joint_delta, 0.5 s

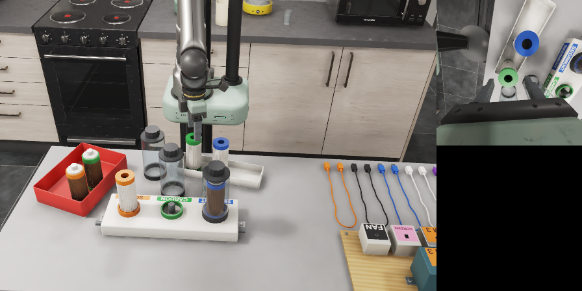R joints -2 9 6 127 -1 44 78, 413 46 156, 0 0 -100, 94 34 0, 66. Torso joints 579. Base. Camera 1514 161 911, -81 -3 -59, -5 100 2

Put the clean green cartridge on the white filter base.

R499543495525493432502497
